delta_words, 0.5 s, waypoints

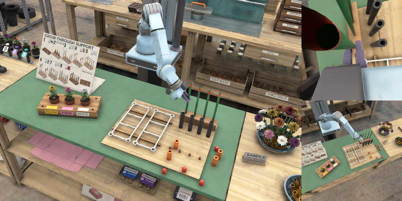R 253 912 1163, 67 68 -29, -39 0 -92, 9. Base. Camera 1064, 3 63 78, 100 -5 0

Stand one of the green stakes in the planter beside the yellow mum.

R left 2 up 56 away 2 tipaway 0 close 9 B500500500
